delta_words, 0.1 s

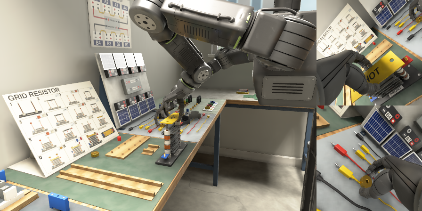R 14 359 1161, 0 100 0, -92 0 40, 35, tips 13 15 105, 20 63 106, 5 62 105, -8 34 55, -18 33 50. L 51 227 828, 0 100 0, 92 0 -39, 40, tips 12 -12 104, 19 -65 105, 5 -65 106, -9 -35 47, -18 -35 42. Base. Camera 378, 0 22 98, 100 2 0

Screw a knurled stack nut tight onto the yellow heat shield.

R right 1 down 3 tipaway 0 close 9t500504500i500494500m500495500r500500499l500500500 L right 0 close 14t502475495i499513498m500512497r500500500l500500500 B500500500
